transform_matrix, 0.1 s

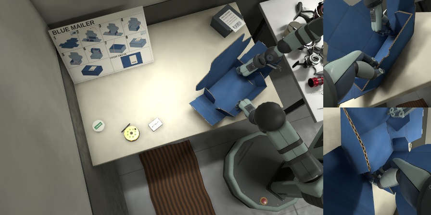R 501 -177 41, 29 -31 -90, 28 93 -23, 0, tips 13 29 104, 17 39 104, 4 41 104, -10 41 101. L 405 -4 58, 19 -8 -98, -89 41 -20, 0, tips 14 -33 104, 18 -44 106, 6 -43 104, -11 -38 102. Base. Camera 478 509 1291, 18 -22 -96, -80 -60 -1
right matrix: -0.914 0.281 0.293 0.501 0.185 0.931 -0.314 -0.177 -0.361 -0.233 -0.903 0.041; gripper: 0.000; thumb: 0.013 0.029 0.104; index: 0.017 0.039 0.104; middle: 0.004 0.041 0.104; ring: -0.010 0.041 0.101
left matrix: -0.418 -0.889 0.186 0.405 -0.909 0.410 -0.082 -0.004 -0.004 -0.203 -0.979 0.058; gripper: 0.000; thumb: 0.014 -0.033 0.104; index: 0.018 -0.044 0.106; middle: 0.006 -0.043 0.104; ring: -0.011 -0.038 0.102
base: 0.000 0.000 0.000

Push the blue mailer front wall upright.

right matrix: -0.917 0.284 0.280 0.502 0.188 0.927 -0.324 -0.180 -0.352 -0.244 -0.904 0.036; thumb: 0.015 0.056 0.093; index: 0.015 0.022 0.096; middle: 0.004 0.038 0.102; ring: -0.010 0.040 0.100
left matrix: -0.386 -0.907 0.171 0.407 -0.923 0.380 -0.067 -0.005 -0.004 -0.183 -0.983 0.056; thumb: 0.018 -0.069 0.081; index: 0.015 -0.018 0.091; middle: 0.004 -0.034 0.099; ring: -0.010 -0.036 0.101
